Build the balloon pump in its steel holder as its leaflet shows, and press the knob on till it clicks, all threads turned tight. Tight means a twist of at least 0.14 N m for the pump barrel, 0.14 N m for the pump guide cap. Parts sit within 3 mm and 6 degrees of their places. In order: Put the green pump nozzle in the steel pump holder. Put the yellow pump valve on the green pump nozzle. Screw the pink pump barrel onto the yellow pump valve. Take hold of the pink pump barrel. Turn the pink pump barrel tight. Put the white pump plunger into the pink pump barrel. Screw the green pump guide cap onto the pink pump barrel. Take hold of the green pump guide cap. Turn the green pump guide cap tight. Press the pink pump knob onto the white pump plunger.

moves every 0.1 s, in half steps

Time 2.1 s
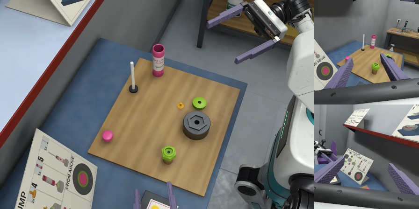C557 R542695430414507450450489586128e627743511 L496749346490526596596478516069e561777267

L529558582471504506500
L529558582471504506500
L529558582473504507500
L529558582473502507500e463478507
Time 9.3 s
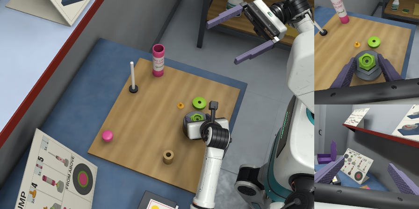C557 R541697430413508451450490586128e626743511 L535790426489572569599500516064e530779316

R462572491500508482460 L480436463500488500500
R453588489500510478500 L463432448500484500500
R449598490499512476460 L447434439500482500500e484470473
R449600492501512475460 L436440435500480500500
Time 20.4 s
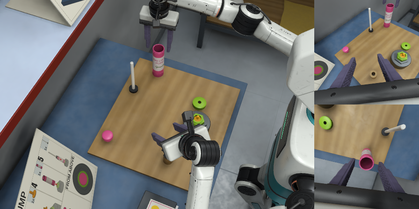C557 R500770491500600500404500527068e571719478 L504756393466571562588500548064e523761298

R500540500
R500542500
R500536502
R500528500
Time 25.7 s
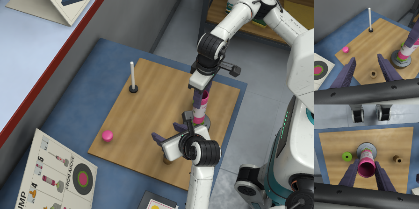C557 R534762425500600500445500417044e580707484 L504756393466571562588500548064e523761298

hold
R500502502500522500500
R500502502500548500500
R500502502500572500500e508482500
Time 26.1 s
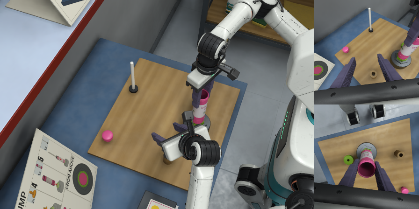C557 R534762425500600499426500433044e580706484 L504756393466571562588500548064e523761298

R500502500502590500500
R500502500502600500500
R500502502502602500500
R500502502500602502500e509478496
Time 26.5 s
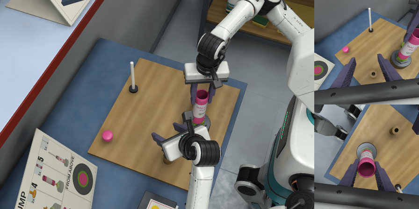C557 R535762425500600500400500502044e582702483 L504756393466571562588500548064e523761298

R500502502500602502500
R498502500502602500500
R498502500502602500500
R498502500502602502500e511472492
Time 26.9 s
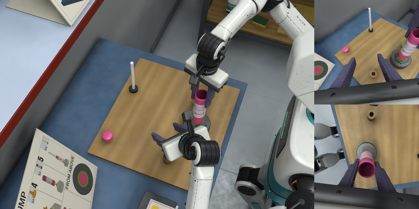C557 R535762425500600500430501572044e583698482 L504756393466571562588500548064e523761298

R500502502502602502500
R498502502502602502500
R498502500502602500500
R498502500502602500500e510472488
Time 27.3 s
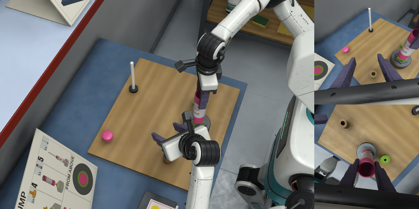C557 R535762425501600499501501600044e585693481 L504756393466571562588500548064e523761298

R498502500502602502500
R500502502502602502500
R498502502502600502500
R498502502502600500500e513470481
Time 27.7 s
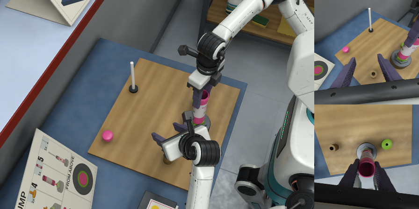C557 R535762425500600499571500571044e588687478 L504756393466571562588500548064e523761298

R498502500502602500500
R498502500502602502500
R498502500502602502500
R498502502502602500500
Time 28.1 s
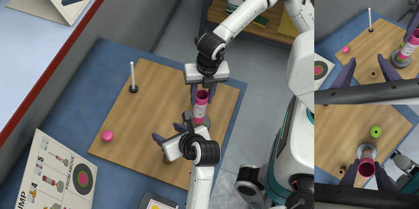C557 R534762425500600499600500501044e590681474 L504756393466571562588500548064e523761298

R498502502502594500511
R498502500502558502500
R500502500502520502500
R498502502
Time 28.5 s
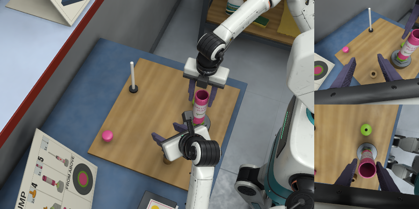C557 R534762425500600500594500465055e592677471 L504756393466571562588500548064e523761298

hold
hold
R500498498500500500500
hold
R500500500500476500500
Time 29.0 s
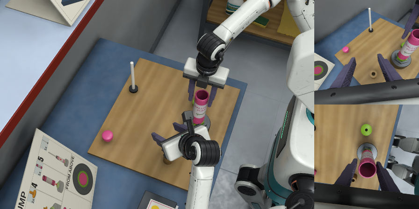C557 R534762425500600500595500467055e592677470 L504756393466571562588500548064e523761298

R502500500500434500500
R500502500500406500500e490522520
R500500500500398500500
R500500500500396500500
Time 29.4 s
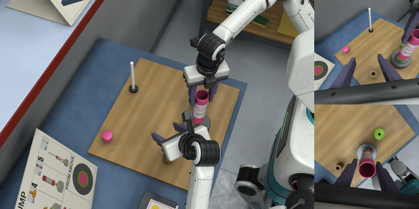C557 R534762425500600500593500536055e590681474 L504756393466571562588500548064e523761298

R500500500500396500500
R500500500500398500500
R500500500500398500500
R500500500500396500500e490524512
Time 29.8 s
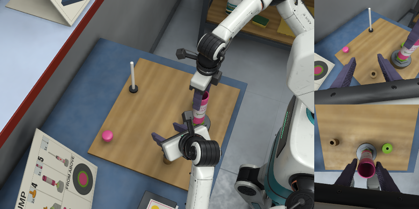C557 R534762425500600500540500592055e587688479 L504756393466571562588500548064e523761298

R500500500500396500500
R500500500500398500500
R500502500500398500500
R500502500500396500500e491520506
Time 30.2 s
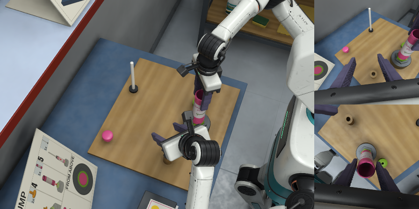C557 R534762425500600500463500593055e585694481 L504756393466571562588500548064e523761298

R500500498500396500500
R500498498500398500500
R500500500500398498500
R500500500500396498500
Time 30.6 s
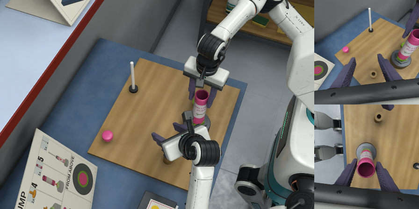C557 R534762425500600500408500539055e583699483 L504756393466571562588500548064e523761298

R502500500500396500500e493516504
R500500500500396500500
R500500500500396500500
R500502500500398500500
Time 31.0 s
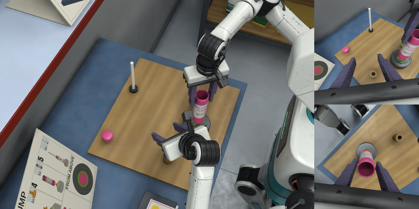C557 R534762425500600500408500461055e581703483 L504756393466571562588500548064e524761298

R500500500500398500500e494516501
R500500500500396500500
R502500500500396500500
R500500500500398500500
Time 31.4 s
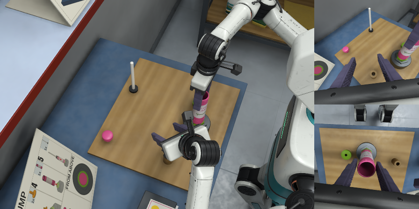C557 R534762425500600500462500407055e580708484 L504756393466571562588500548064e523761298

R500500500500398500500e496512501
R500500498500396500500
R500500500500396500500
R500502500500420500485
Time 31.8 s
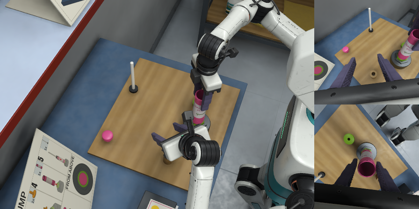C557 R534762425500600499537499407055e578711484 L504756393466571562588500548064e523761298

R500500500500464500500
R500500500502508500500
R500500500502542500500
R500500500500570500493
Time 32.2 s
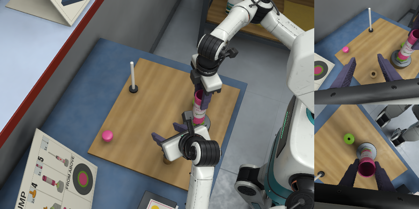C557 R534762425500600500525500403044e578712484 L504756393466571562588500548064e523761298

R500500502500590500500e508480500
R500500500500600500504
R500500500500604500500
R500500500500604500500
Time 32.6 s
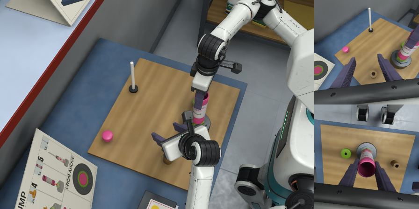C557 R534762425500600500451500413044e580708484 L504756393466571562588500548064e523761298

R500500500500602500500
R500500500500602500500e507476496
R500500498500604500500
R500500498500604500500
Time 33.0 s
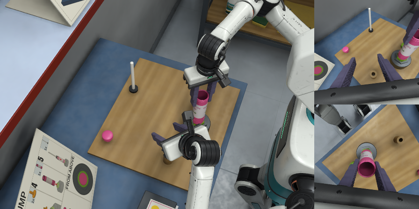C557 R534762425500600500404500473044e581703483 L504756393466571562588500548064e523761298

R500500498500604500500
R500500500500604500500
R500500500500604500500e509476496
R500500500500604502500
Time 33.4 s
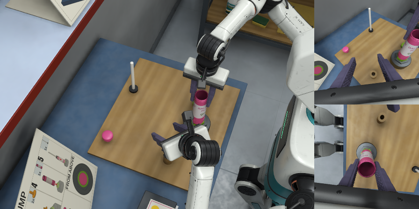C557 R535762425501600500413500550044e582699482 L504756393466571562588500548064e523761298

R500500498500602502500
R498500500500602502500
R498500500500604500500e513474493
R498500500498604502500
